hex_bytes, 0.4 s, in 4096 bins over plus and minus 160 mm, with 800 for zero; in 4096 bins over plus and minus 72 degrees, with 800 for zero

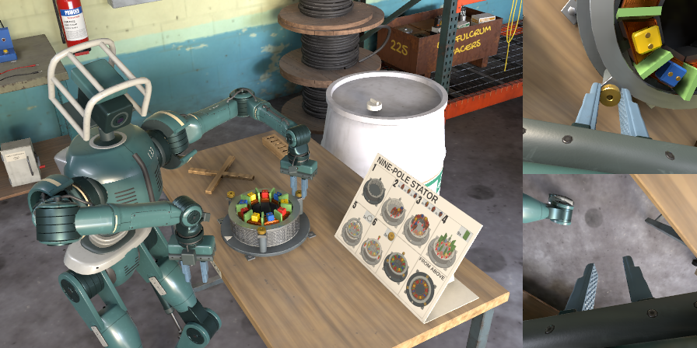R -217 982 1090, 1 100 1, 99 0 -11, 34. L 72 1034 1535, 0 100 -1, -88 1 48, 24. Base. Camera 1130, -3 53 85, 100 5 0

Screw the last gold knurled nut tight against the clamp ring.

800800800800800800B0D80A8038037F97F4D94FFF800800800
